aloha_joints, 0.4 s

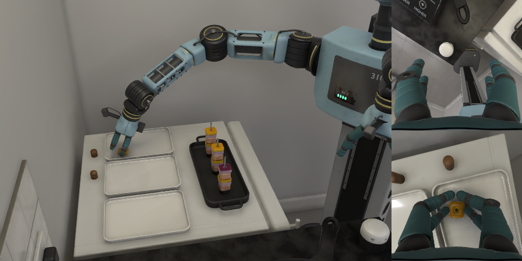R joints 96 64 -117 63 -98 56 -35, 562 -583 28, 27 -31 -91, -75 -66 0, 2, tips 19 -11 128, 19 7 126, -19 22 131, -19 -22 131. L joints 119 47 -89 109 -64 104 -25, 399 164 283, 0 0 -100, 0 -100 0, 112, tips 19 66 131, 19 -66 131, -19 -66 131, -19 66 131. Torso joints 683. Base. Camera 1164 384 837, -59 -59 -56, -70 71 -1
[2.070, 0.828, -1.555, 1.909, -1.116, 1.812, -0.431, 1.00, 0.019, 0.066, 0.131, 0.019, -0.066, 0.131, -0.019, -0.066, 0.131, -0.019, 0.066, 0.131, 1.669, 1.117, -2.048, 1.108, -1.709, 0.973, -0.615, 0.01, 0.019, -0.011, 0.128, 0.019, 0.007, 0.126, -0.019, 0.022, 0.131, -0.019, -0.022, 0.131, 0.683, 0.000, 0.000, 0.000]

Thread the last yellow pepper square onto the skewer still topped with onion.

[2.071, 0.830, -1.555, 1.911, -1.115, 1.813, -0.431, 1.00, 0.019, 0.066, 0.131, 0.019, -0.066, 0.131, -0.019, -0.066, 0.131, -0.019, 0.066, 0.131, 1.833, 1.231, -2.023, 1.494, -1.858, 1.183, -0.412, 0.00, 0.019, -0.010, 0.127, 0.019, 0.006, 0.126, -0.019, 0.007, 0.126, -0.019, -0.007, 0.126, 0.683, 0.000, 0.000, 0.000]
